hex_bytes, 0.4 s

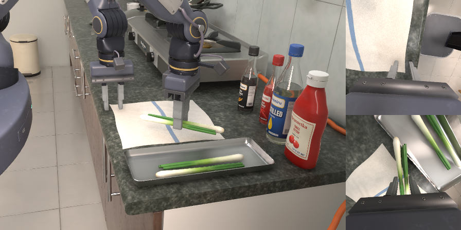R 38 374 783, 1 100 -1, -35 0 -94, 29. L -142 412 946, 2 100 1, -96 2 -27, 28. Base. Camera 425, 2 42 91, 100 -5 0

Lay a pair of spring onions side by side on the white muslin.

5D95E58258077ECDE9C238077A4801806803800E95800800800
